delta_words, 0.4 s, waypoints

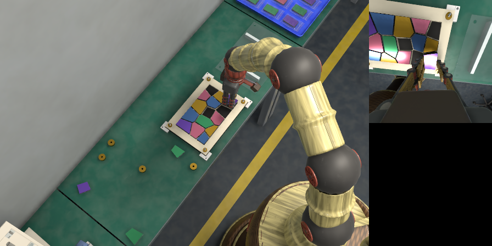R 130 1467 710, 0 100 -1, 47 1 88, 35. Base. Camera 1520, -3 92 39, 100 3 0

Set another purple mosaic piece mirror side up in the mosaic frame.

R left 1 down 1 close 4 B500500500
